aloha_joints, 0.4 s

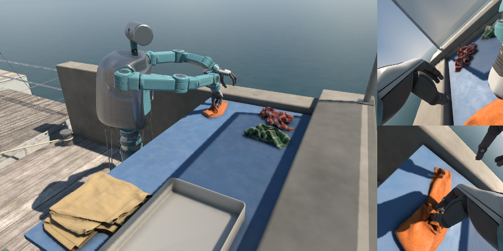R joints 92 -11 -92 42 82 -63 4, 581 97 32, -18 -22 -96, 62 73 -28, 0, tips 16 31 123, 21 45 124, 5 42 123. L joints 93 49 -85 96 43 -43 51, 679 211 152, 36 -9 -93, -90 23 -37, 42, tips 15 -18 124, 21 -75 125, 4 -75 125. Torso joints 233. Base. Camera 529 -1573 752, -7 89 -46, 100 6 -3
[1.617, 0.852, -1.482, 1.667, 0.746, -0.756, 0.896, 0.44, 0.015, -0.018, 0.124, 0.021, -0.075, 0.125, 0.004, -0.075, 0.125, 1.607, -0.198, -1.606, 0.729, 1.438, -1.091, 0.074, 0.00, 0.016, 0.031, 0.123, 0.021, 0.045, 0.124, 0.005, 0.042, 0.123, 0.233, 0.000, 0.000, 0.000]

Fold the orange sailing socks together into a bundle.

[1.617, 0.853, -1.482, 1.667, 0.746, -0.756, 0.896, 0.44, 0.015, -0.018, 0.124, 0.021, -0.075, 0.125, 0.004, -0.076, 0.125, 1.607, -0.198, -1.606, 0.729, 1.438, -1.091, 0.074, 0.27, 0.015, 0.021, 0.124, 0.022, 0.071, 0.126, 0.004, 0.069, 0.126, 0.233, 0.000, 0.000, 0.000]
